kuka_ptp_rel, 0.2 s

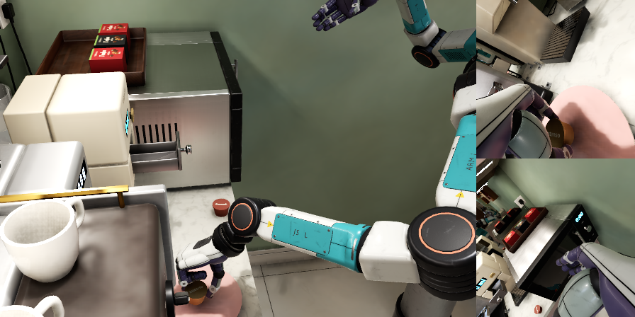R joints 54 40 -22 129 -106 81 -71, 449 -48 429, -2 94 -35, 93 -11 -36, 93, tips 15 -10 122, 21 103 119, 4 105 123, -13 105 119, -28 101 98. L joints -35 71 19 99 37 -49 34, 381 606 41, -8 25 -96, -95 -33 0, 18, tips 15 -20 122, 15 -72 123, 7 -33 73, -8 -29 66, -17 -31 59. Torso joints 532. Camera -19 1026 749, 48 -67 -56, -81 -59 1

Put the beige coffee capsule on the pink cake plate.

R: PTP_REL {A1 0.30, A2 -0.09, A3 -0.04, A4 -0.13, A5 0.10, A6 0.15, A7 0.08}
L: PTP_REL {A1 0.15, A2 0.86, A3 -1.90, A4 -0.63, A5 -0.65, A6 1.36, A7 1.75}
L: GRIP(2.7)
SET_torso({t1 -1.5})
